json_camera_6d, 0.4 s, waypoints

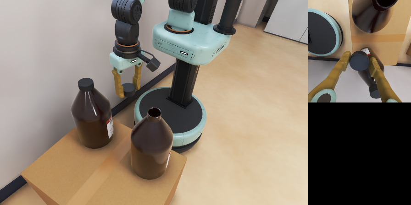R -79 -44 577, -8 73 68, -72 43 -55, 45. Camera 975, 7 -73 -68
{"arm": {"position": [-0.079, -0.044, 0.577], "rotation": [0.687, 0.531, -0.496, -0.722, 0.426, -0.545], "gripper": 0.045}}

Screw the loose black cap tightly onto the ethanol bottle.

{"arm": {"position": [-0.045, -0.061, 0.512], "rotation": [0.996, 0.008, 0.089, 0.059, 0.687, -0.724], "gripper": 0.035}}
